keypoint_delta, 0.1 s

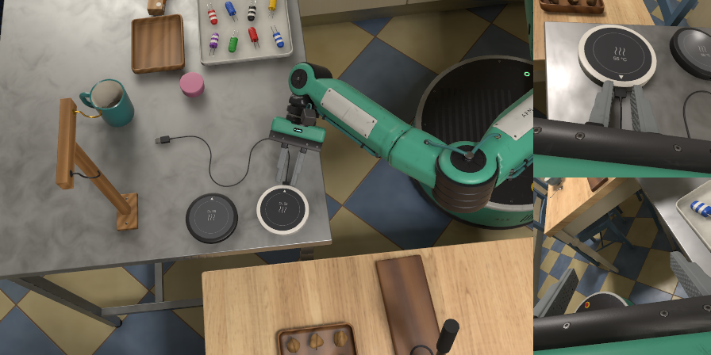R 85 1039 942, 12 50 -86, -93 36 8, 110. L -30 1131 466, -26 53 -81, -96 -9 26, 22. Camera 2011, -6 92 38, 100 6 0

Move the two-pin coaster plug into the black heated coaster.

R500500500500500500500500500 L500500498515502496486499504
